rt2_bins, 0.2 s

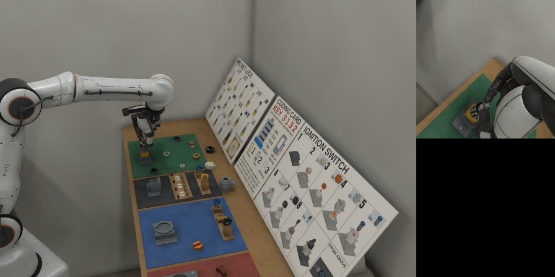R 613 11 69, 1 3 -100, 36 93 3, 3, tips 24 49 154, 26 82 156, 9 62 97, -14 58 86, -30 57 78. Base. Camera -207 -997 800, 66 57 -49, 64 -76 -1

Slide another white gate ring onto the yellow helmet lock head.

0 128 129 124 128 128 128 255 128 128 128 128 128 128 128 128 128 128 128 128 128 128 128 128 128 128
